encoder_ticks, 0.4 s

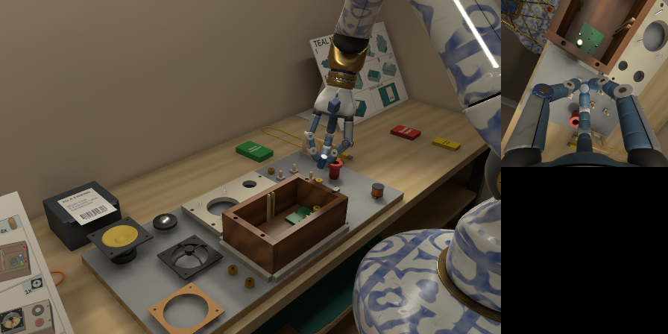R joints 6 39 -29 99 35 64 -54, 472 -146 143, -6 30 -95, 100 4 -6, 15, tips 0 -15 146, 14 8 147, -13 7 146. Torso joints 592. Base. Camera -30 545 584, 64 -60 -49, -68 -73 0
2114,2494,1713,3175,2447,2777,1436,15,0,-15,146,14,8,147,-13,7,146,592,0,0,2048

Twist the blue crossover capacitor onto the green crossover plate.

2061,2408,1761,3271,2334,2630,1203,0,0,-10,144,5,2,143,-6,4,142,592,0,0,2048
